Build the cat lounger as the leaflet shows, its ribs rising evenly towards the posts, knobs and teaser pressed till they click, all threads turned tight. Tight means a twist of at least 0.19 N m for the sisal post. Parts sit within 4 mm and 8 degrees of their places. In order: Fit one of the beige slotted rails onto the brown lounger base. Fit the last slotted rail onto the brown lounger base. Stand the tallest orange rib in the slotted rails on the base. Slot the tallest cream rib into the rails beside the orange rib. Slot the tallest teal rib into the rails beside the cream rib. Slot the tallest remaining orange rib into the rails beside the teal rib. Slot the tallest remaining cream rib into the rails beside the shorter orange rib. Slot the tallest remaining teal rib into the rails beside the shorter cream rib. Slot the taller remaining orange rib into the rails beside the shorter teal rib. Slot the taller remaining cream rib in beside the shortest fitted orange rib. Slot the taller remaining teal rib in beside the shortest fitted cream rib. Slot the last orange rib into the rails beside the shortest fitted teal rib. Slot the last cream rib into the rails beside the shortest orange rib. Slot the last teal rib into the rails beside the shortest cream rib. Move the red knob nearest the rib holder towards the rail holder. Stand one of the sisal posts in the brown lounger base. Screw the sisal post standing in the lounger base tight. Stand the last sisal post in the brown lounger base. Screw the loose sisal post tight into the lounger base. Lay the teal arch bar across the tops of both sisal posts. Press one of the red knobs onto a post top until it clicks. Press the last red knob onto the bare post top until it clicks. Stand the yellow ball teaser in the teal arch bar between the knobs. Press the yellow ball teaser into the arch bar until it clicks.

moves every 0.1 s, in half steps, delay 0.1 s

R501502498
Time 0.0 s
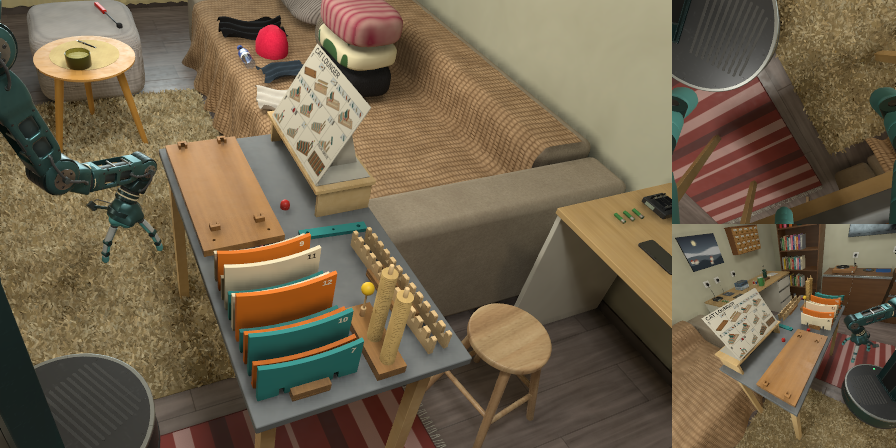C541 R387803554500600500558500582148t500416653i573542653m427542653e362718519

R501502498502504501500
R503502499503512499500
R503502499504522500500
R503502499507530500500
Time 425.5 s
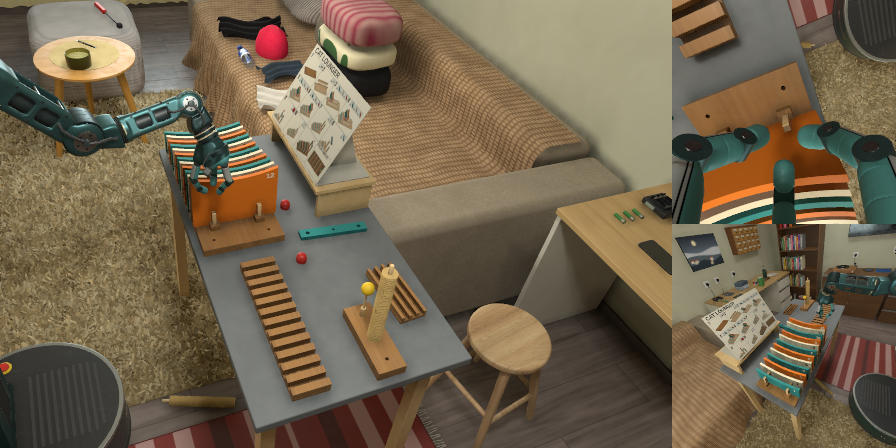C541 R444756566499600501416499555028t500477652i520511652m481511652e377699536

R503502499499594502500
R503500499499576502500
R502500497500544500500
R501500498500518500500
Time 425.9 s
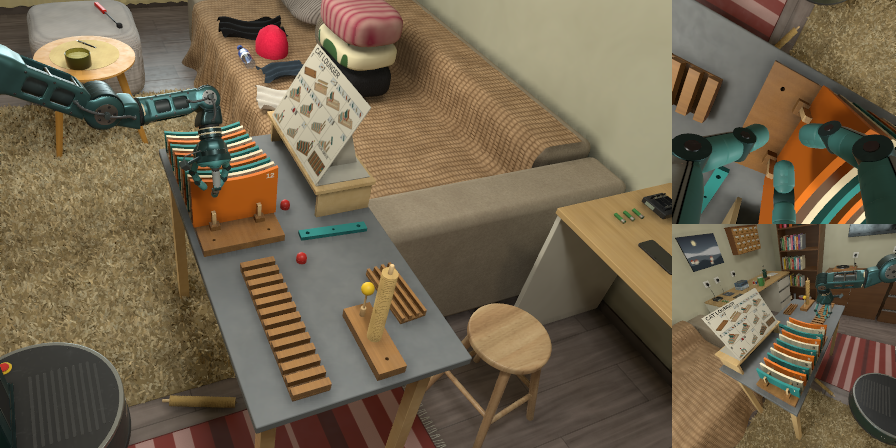C541 R444756566499600501469499595030t500477652i520512652m480512653e387685544

hold
R503502499
hold
hold
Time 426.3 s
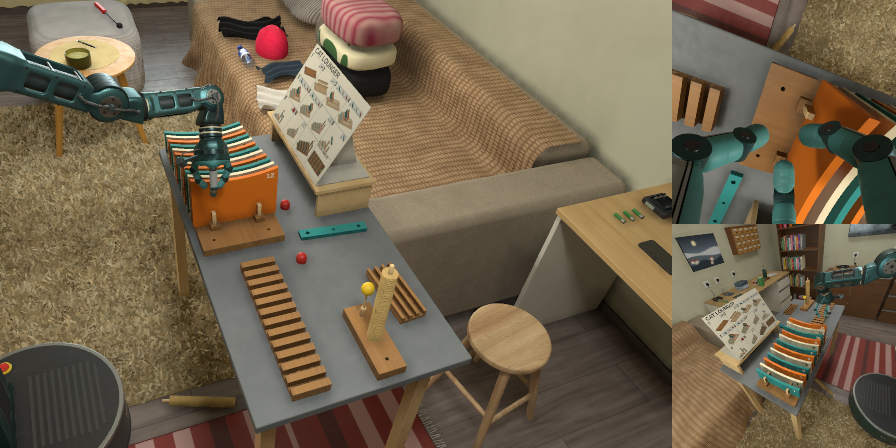C541 R444755566499600501476499597030t500477652i520512652m480512653e389682545

hold
hold
R501502498500498500500t500494500i505503500m495503499
Rt500491500i508505500m492505499
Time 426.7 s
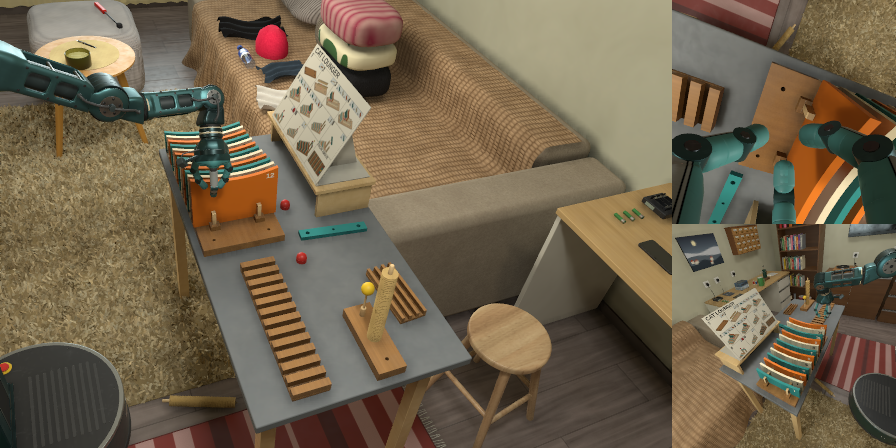C541 R444755566499600501476499597030t500477652i520512652m480512653e389682545

R501504498500498500500m493504500
R503502499500494500500
R503502499500472500500
R503502499500446500500
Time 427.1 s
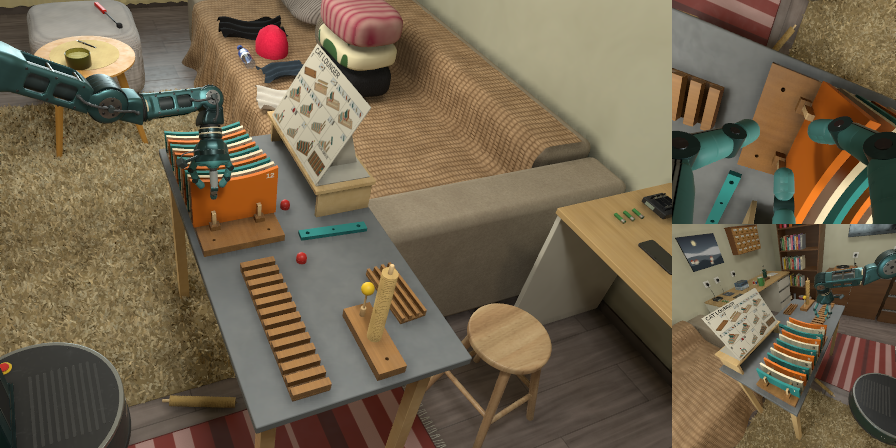C541 R444755566499600500474499597047t500468652i528516652m473516652e388683545

R501506498500418500500
R501504498503400499500
R499502497503392499500
R500502496501392498500t500502500i498499500m502499500
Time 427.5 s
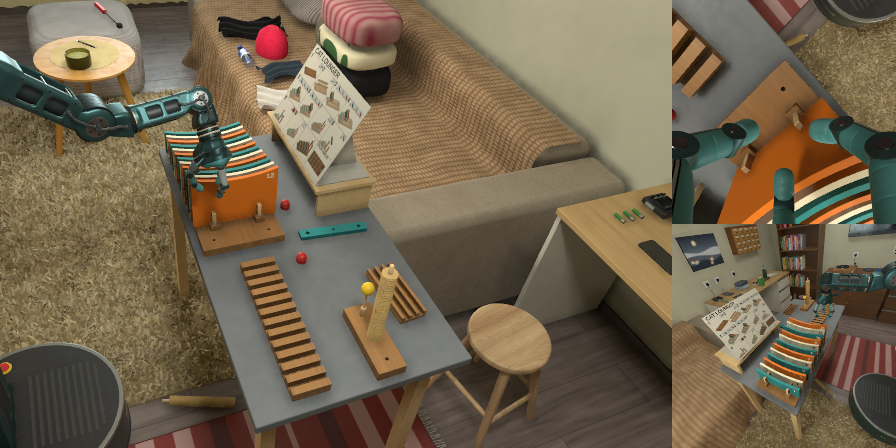C541 R444756566499600501429499570048t500468652i528516652m472516652e380696539

R502502497501392498500t500504500i496498500m504497500
R502504497501394498500t500504500
R504502498501406498500t500504500i496498500m504497500
R504504498501428498500t500504500i496498500m504498500
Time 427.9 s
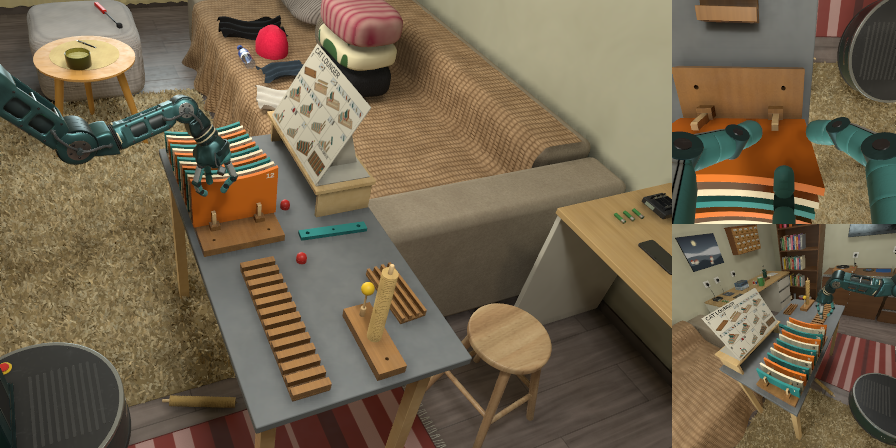C541 R444755566499600500400499501041t500471652i525515652m476514653e372705530

R502502497500482500500t500504500i496498500
R499504497502540501500t500502499i497498499m504498498
R500504500502582501500t500509497i489493495m512493495
R502504501499600502500t500501500i498499500m502499500
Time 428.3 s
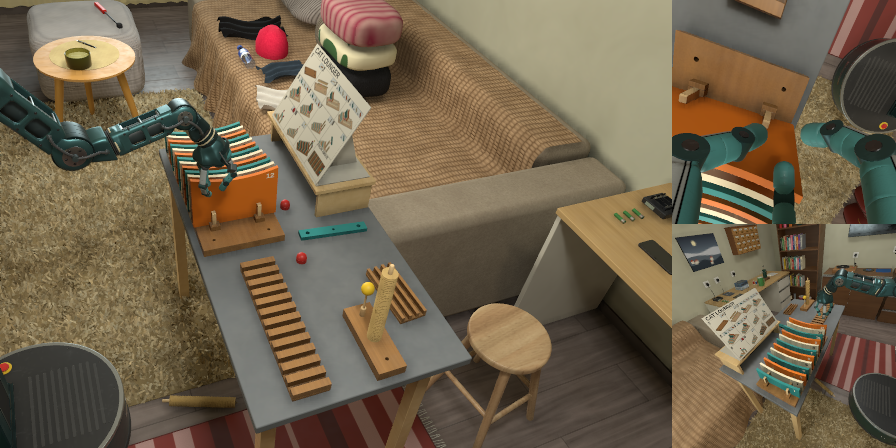C541 R444755566499600500401499484031t500476652i521512652m480512652e371706528

R503502499497608501500t500505499i493496498m506496498
R503502499497610501500t500497502i505503503m494503503
R503502499497610501500i504502502m495503502
R503500499497606501500
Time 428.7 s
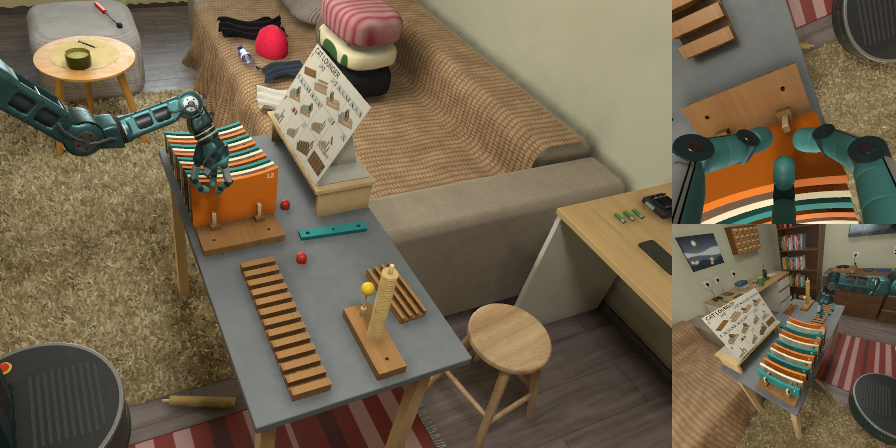C541 R444756566499600501417499555020t500480651i515509650m485508650e377699536

R503500499498594499500
R503500499500576500500t500499500
R502502497499544502500
R502502497499518502500
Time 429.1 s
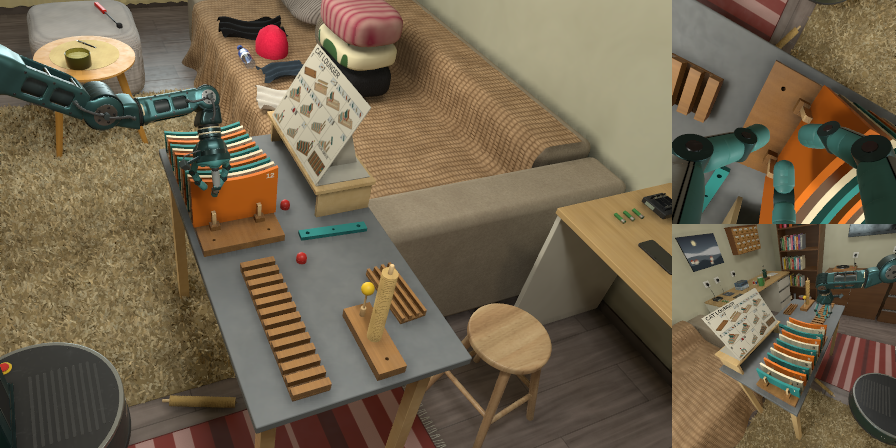C541 R444756566500600501469499595029t500477652i520511652m480511652e387686544

R501502498
hold
Rt500497500i503502500m497502500
R503504499500498500500t500492500i508505500m492504500
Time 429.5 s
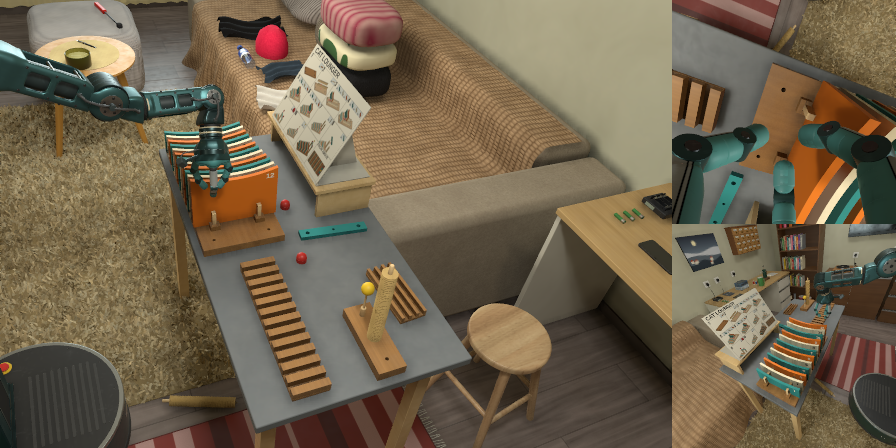C541 R444755566499600500476500597029t500477652i520511652m480511652e389682545

Rt500492500
R503504499500498500500m495503500
R501502498500494500500
R501502498502472501500
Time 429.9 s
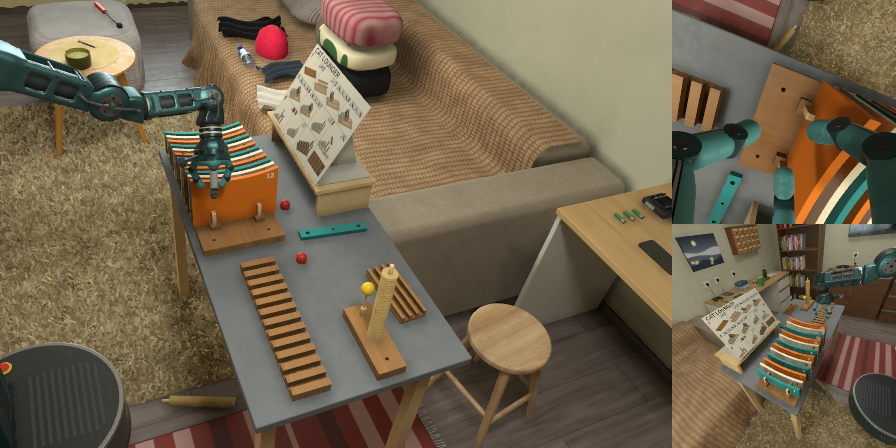C541 R444755566499600500475500597046t500468652i527516652m473515652e389682545

R501504498502446501500
R501504498503418499500
R501502498501400498500
R501502498501392498500
